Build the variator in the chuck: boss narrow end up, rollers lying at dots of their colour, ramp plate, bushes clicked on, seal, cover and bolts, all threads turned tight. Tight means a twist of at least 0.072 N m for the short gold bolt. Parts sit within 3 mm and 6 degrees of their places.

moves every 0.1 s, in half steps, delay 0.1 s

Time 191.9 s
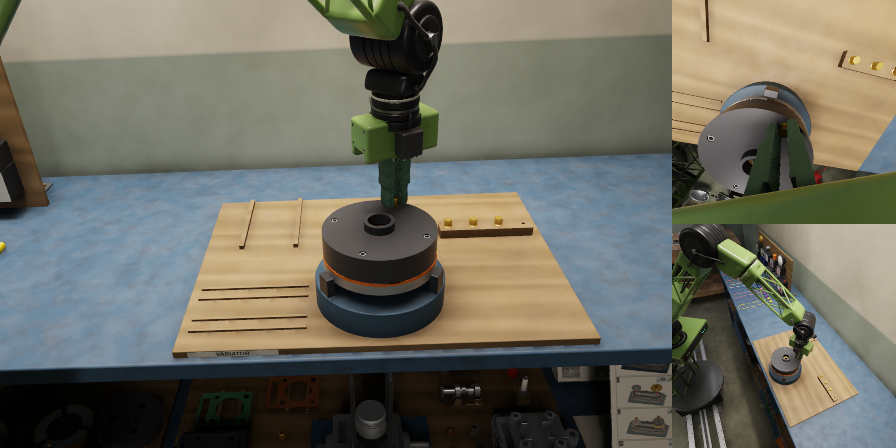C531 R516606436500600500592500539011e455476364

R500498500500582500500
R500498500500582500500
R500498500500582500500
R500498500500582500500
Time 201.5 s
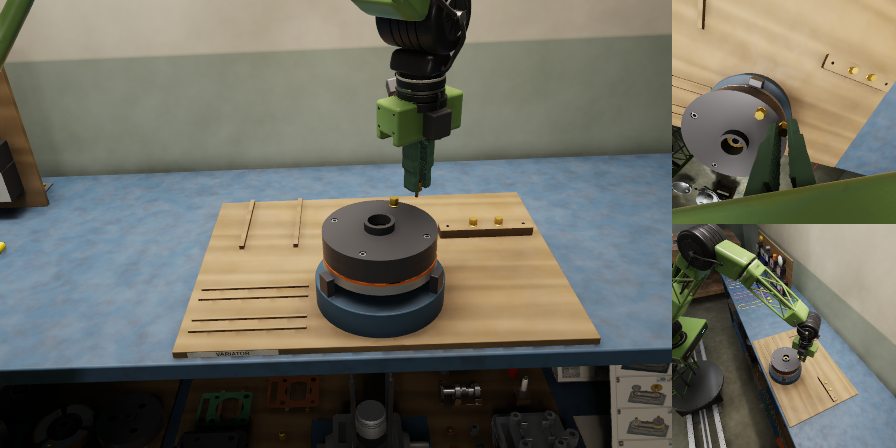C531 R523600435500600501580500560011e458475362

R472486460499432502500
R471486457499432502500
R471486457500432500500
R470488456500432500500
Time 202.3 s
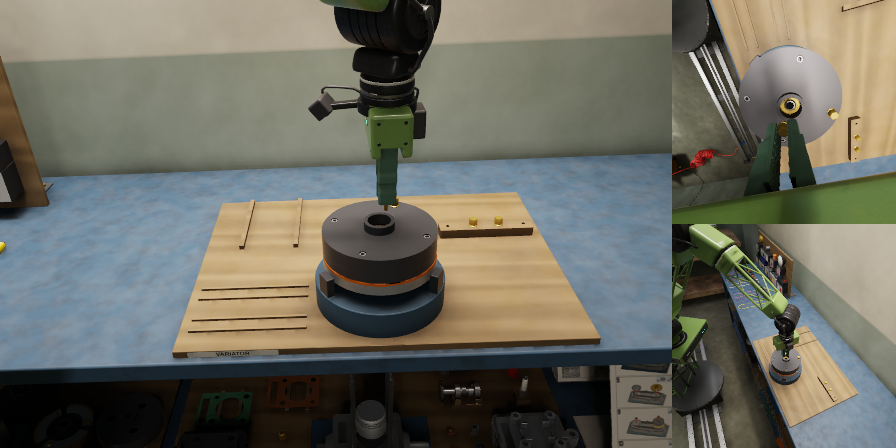C531 R511594417500600501490499600011e448463348

R468514452499442502500
R475528463500452500500
R488532479500472500500
R496528492
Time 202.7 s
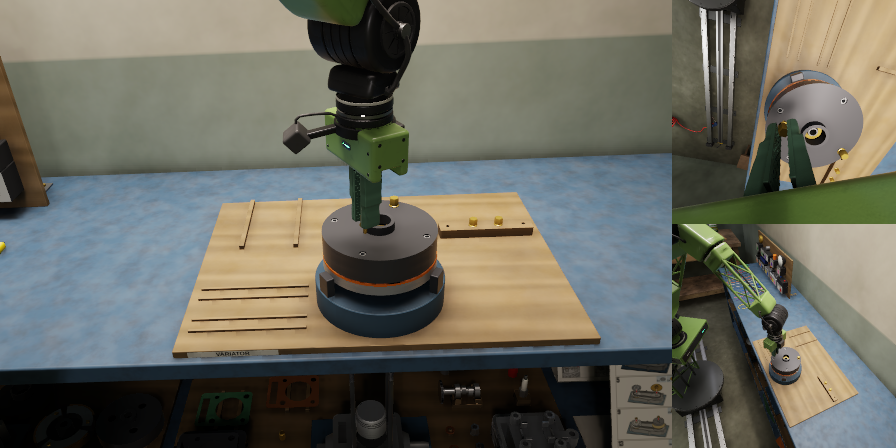C531 R504597407499600500449499586011e444459342

R500518500
hold
hold
hold
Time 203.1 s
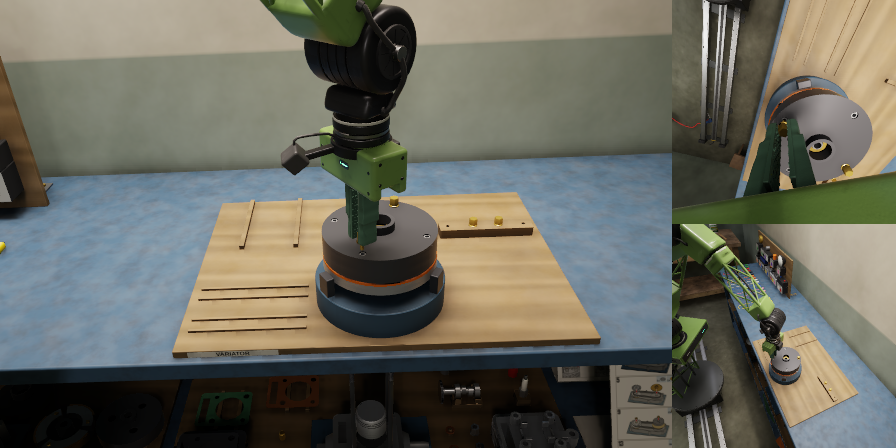C531 R503601406499600500446499584011e445460343

R500502500
R500504500
R502510501
R502512501
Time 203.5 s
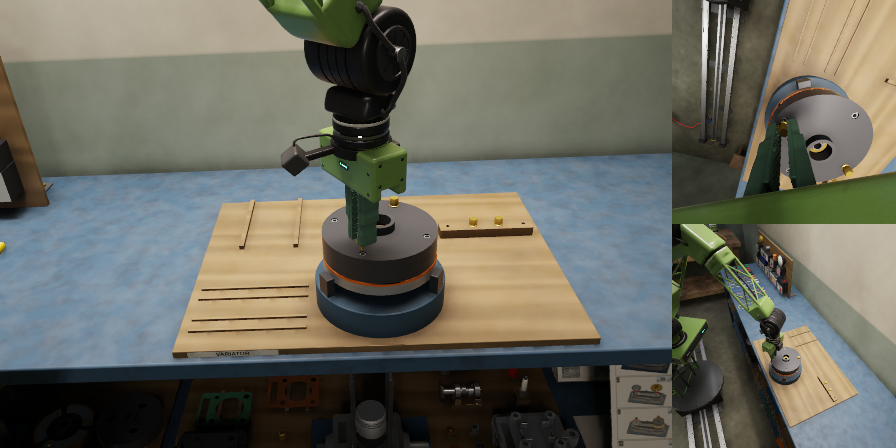C531 R503602406499600500446499584011e445460344

R500512500
R500510500
R500512500
hold
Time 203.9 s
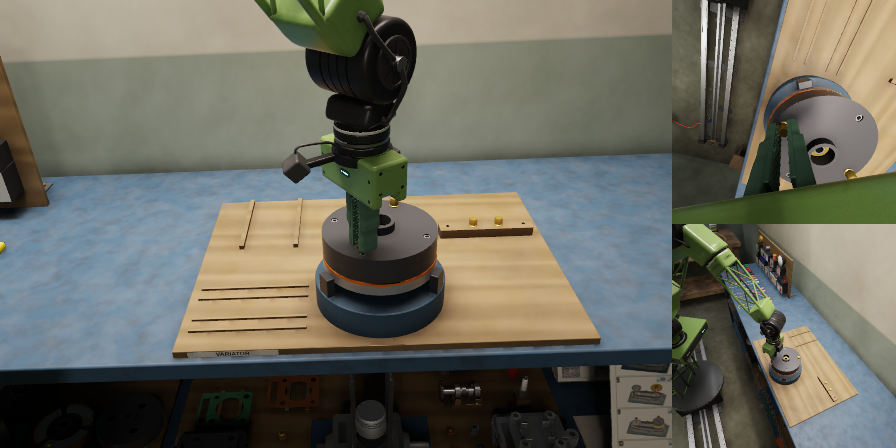C531 R503604406499600500446499584011e446461345

hold
hold
R500500500498520499506
R500500500500544497500
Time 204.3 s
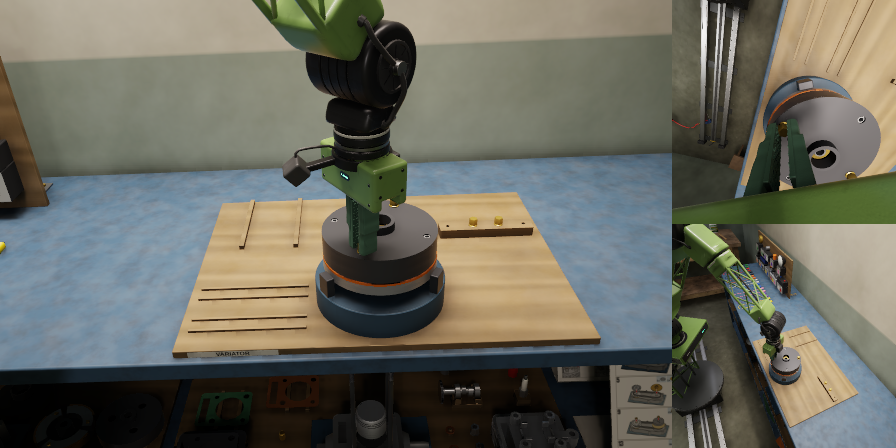C531 R503605406499600500447500585011e447461345

R500500500501564498500
R500500500500576500500
R500500500500582500500
R500500500500582500500
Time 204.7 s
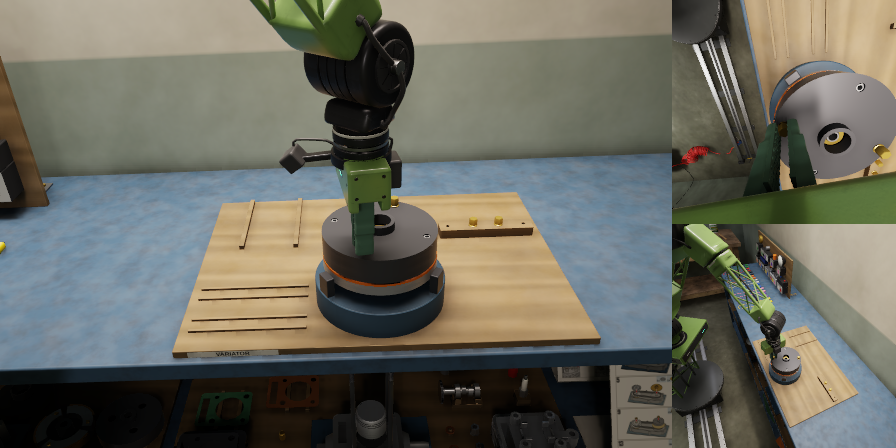C531 R503605406500600500494500600011e447461345

R500500500500582500500
R500500500500582500500
R500500500500582500500
R500500500500582500500
